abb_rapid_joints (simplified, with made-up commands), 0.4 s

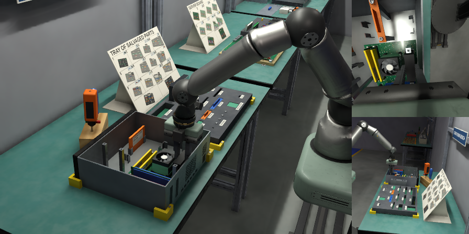R joints -59 38 -35 103 28 48 102, 478 278 94, 0 0 -100, -100 3 0, 24. Torso joints 502. Base. Camera 92 1221 800, 35 -80 -49, -91 -42 3
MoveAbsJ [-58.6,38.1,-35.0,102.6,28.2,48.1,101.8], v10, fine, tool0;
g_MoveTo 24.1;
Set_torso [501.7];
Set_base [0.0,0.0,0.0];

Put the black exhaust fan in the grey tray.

MoveAbsJ [-59.9,35.1,-36.9,101.4,25.8,52.1,103.6], v100, fine, tool0;
g_MoveTo 0.0;
Set_base [0.0,0.1,0.0];
